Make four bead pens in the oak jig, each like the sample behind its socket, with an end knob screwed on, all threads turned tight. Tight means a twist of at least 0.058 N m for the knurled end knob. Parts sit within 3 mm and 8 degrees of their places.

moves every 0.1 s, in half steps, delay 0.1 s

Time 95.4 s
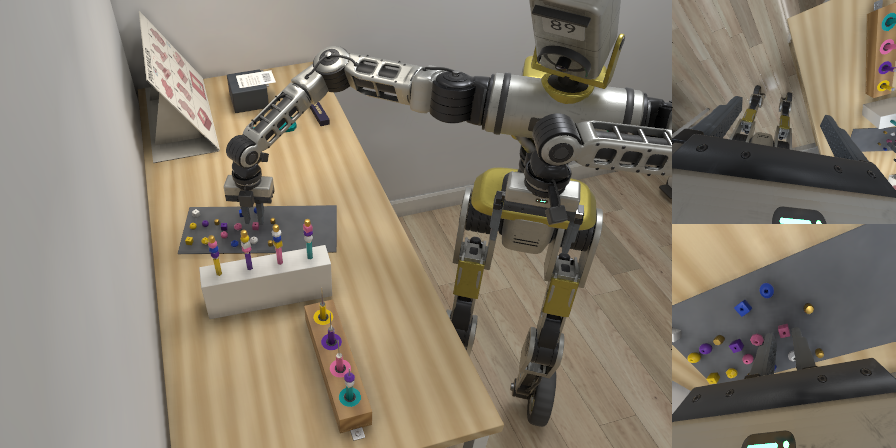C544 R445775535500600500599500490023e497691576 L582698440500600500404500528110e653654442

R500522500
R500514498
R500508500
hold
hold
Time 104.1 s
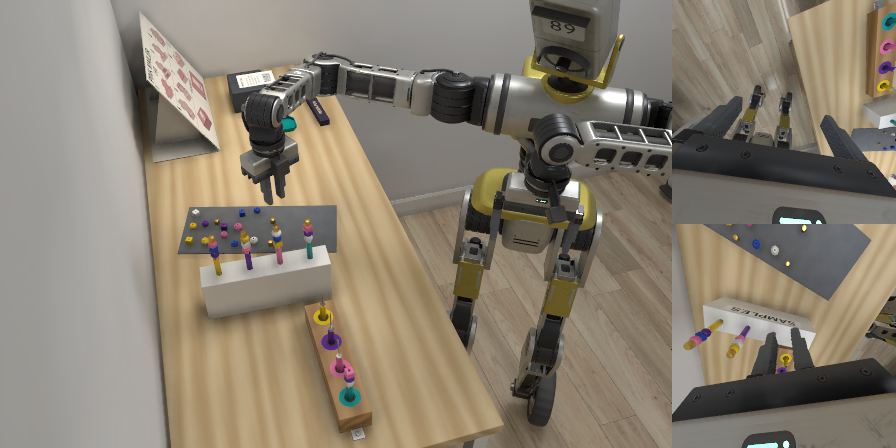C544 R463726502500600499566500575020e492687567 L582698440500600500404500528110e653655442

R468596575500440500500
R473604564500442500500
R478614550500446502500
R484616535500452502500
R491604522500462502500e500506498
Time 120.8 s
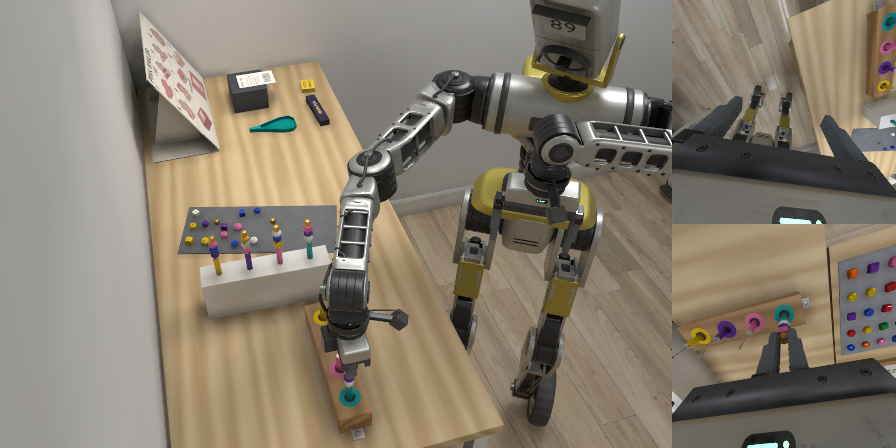C544 R504745407501600500503500400012e516691479 L582698440500600500404500528110e653654441

R500500500500612500500
R500500500500612500500
R500500500502614500500
R500500500500614500500
R500500500500606500500e495496503
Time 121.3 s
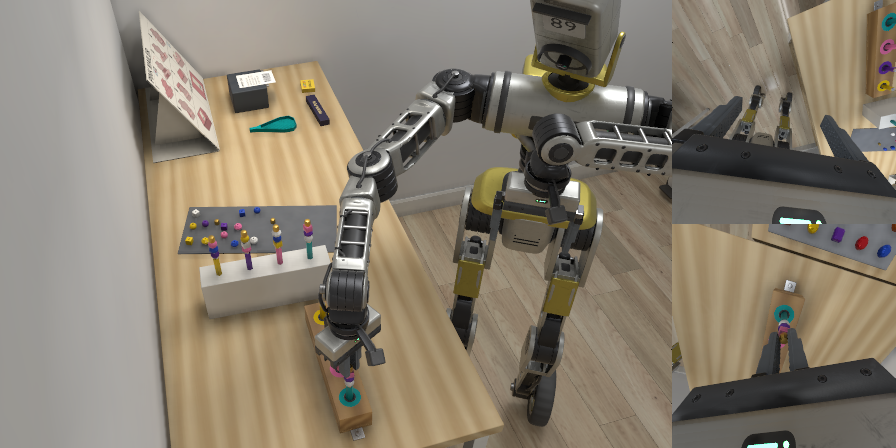C544 R504745407501600500414501448012e516692479 L582698440500600500404500528110e653654441

R498500501500566500500
R498498500500524500500
hold
hold
R500500500500500502510
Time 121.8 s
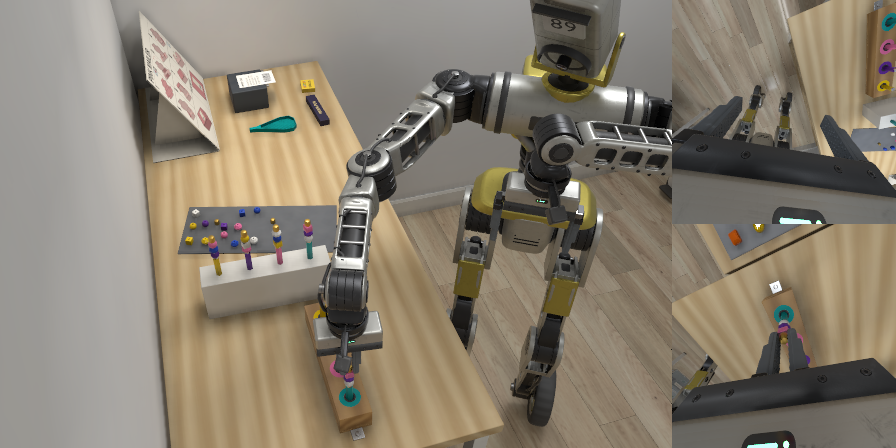C544 R504745407501600500401501486012e515691479 L582698440500600500404500527110e653654441

R500500500500500500507
hold
hold
R502500500500474500500
R500500500500430502500
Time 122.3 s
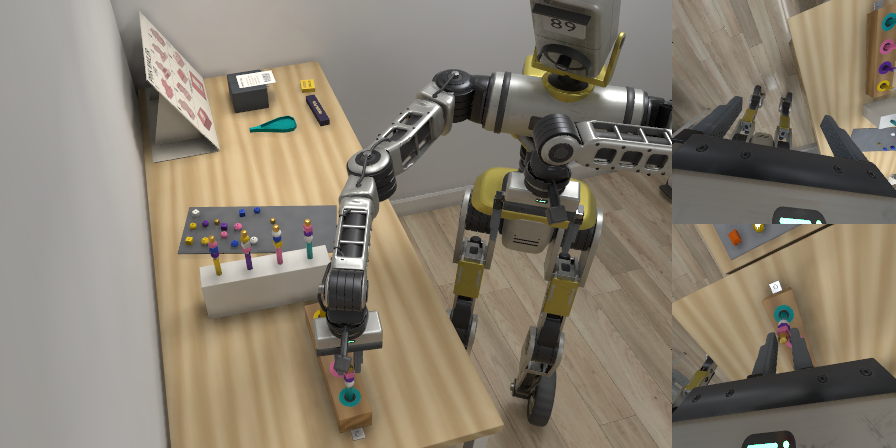C544 R504745407501600500401501484019e515691479 L582698440500600500404500528110e653654441

R500500500500398502500
R500500500500388500500
R500500500500386500500
R500500500500388500500
R500500500500388500500
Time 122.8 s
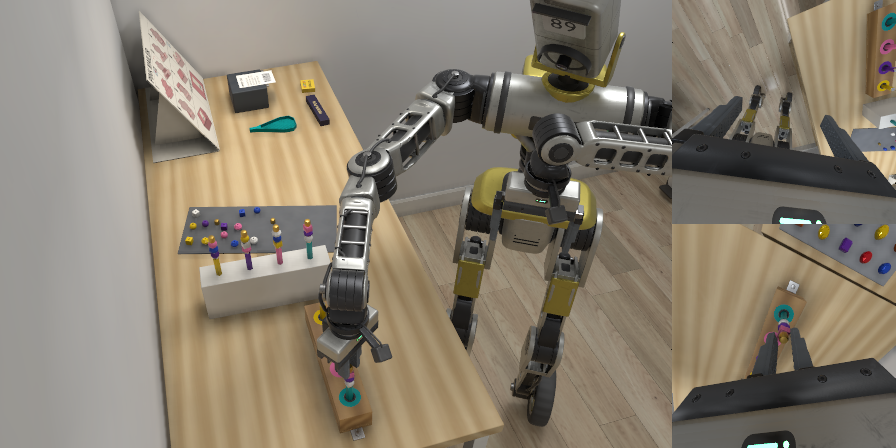C544 R504745408500600500456500410019e516691479 L582698440500600500404500528110e653654441

R500500500500386500500e500494498
R500500500500386500500
R500500500500388500500
R500502500500388500500
R500500500500386500500
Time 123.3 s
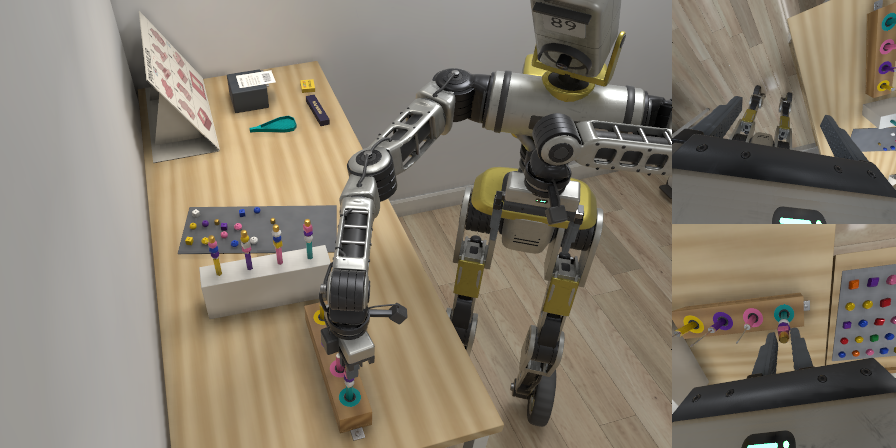C544 R504745408500600500556500417019e516691479 L582698440500600500404500528110e653654441

R500500500500386500500e498492500
R500500500500388500500
R500498500500388500500
R500498500500386500500
R500500500500386500500
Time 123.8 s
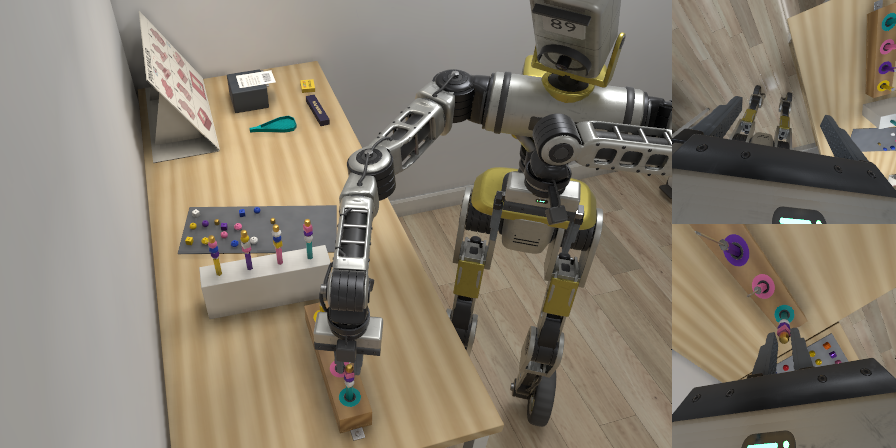C544 R504745407500600500600500498019e515690479 L582698440500600500404500528110e653654441

R500500500500388500500
R500500500500388500500
R500500500500386500500e500496502
R500500500500386500500
R500500500500388500500
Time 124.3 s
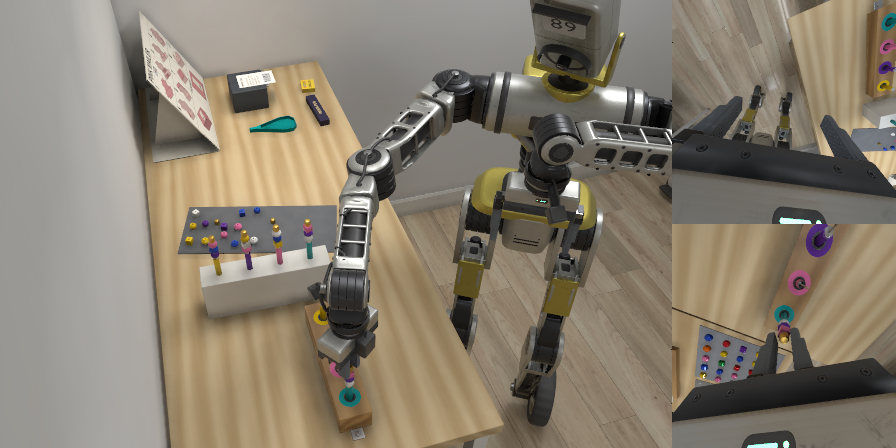C544 R504745408500600500550500586019e515690479 L582698440500600500404500528110e653654441

R500502500500388500500
R500500500498386500500
R500500500498386500500e496496501
R500500500500388500500
R500500500500412500500
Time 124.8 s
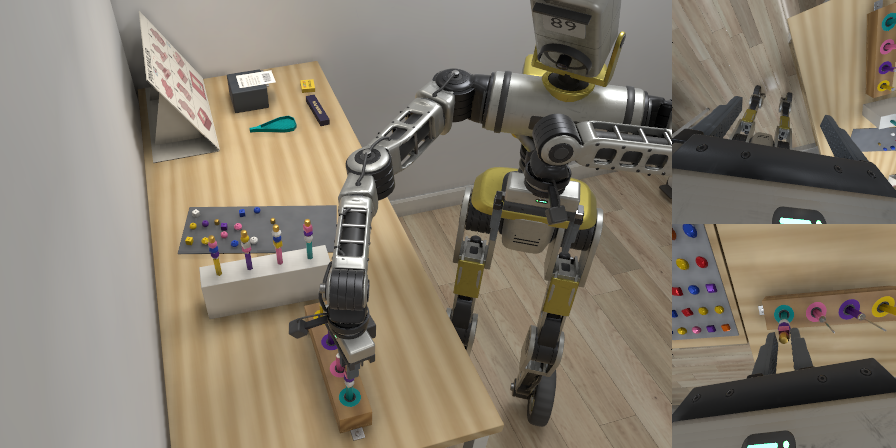C544 R504745408500600499449501586019e515690479 L582698440500600500404500528110e653654441

R500500498500456500500
hold
hold
hold
R500500500500500500489
hold
